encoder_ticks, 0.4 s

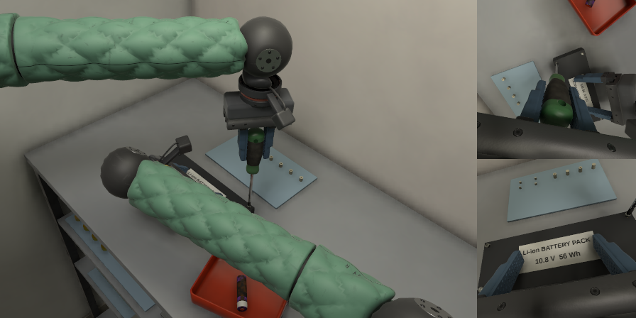R joints 48 24 -72 97 3 -100 96, 826 -85 56, 61 -45 -65, -60 -80 0, 100. L joints 79 7 -88 80 79 -89 -88, 793 -200 193, 0 0 -100, -32 95 0, 32. Torso joints 841. Base. Camera 208 -237 698, 74 8 -67, 14 -99 4
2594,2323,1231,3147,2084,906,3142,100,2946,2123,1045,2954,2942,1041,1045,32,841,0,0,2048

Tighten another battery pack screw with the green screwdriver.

2591,2324,1232,3144,2087,912,3144,100,2957,2123,1023,2956,2954,1057,699,0,841,0,0,2048
